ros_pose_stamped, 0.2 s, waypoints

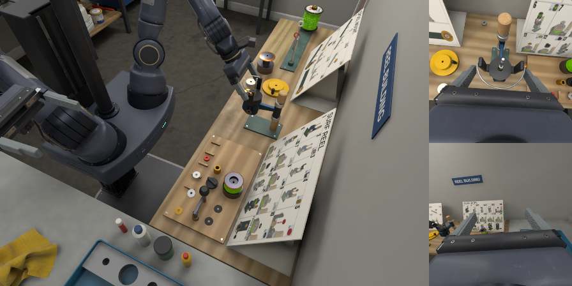R 216 -309 413, 99 13 -7, 13 -99 -2, 110. L 446 247 169, 61 -1 -80, -2 -100 0, 108. Base. Camera 624 -494 802, -24 57 -79, 91 41 2
right_pose: {position: {x: 0.2158, y: -0.3085, z: 0.4133}, orientation: {x: -0.731, y: -0.040, z: -0.680, w: 0.051}}
right_gripper: {position: 0.1100}
left_pose: {position: {x: 0.4459, y: 0.2468, z: 0.1691}, orientation: {x: 0.947, y: -0.008, z: 0.320, w: 0.003}}
left_gripper: {position: 0.1084}
base: {forward: 0.0000, left: 0.0000, turn_left: 0.000}

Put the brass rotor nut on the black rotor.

right_pose: {position: {x: 0.2144, y: -0.3091, z: 0.4134}, orientation: {x: -0.730, y: -0.039, z: -0.680, w: 0.051}}
left_pose: {position: {x: 0.4206, y: 0.2461, z: 0.2009}, orientation: {x: 0.947, y: -0.008, z: 0.321, w: 0.002}}
base: {forward: 0.0001, left: -0.0001, turn_left: 0.000}
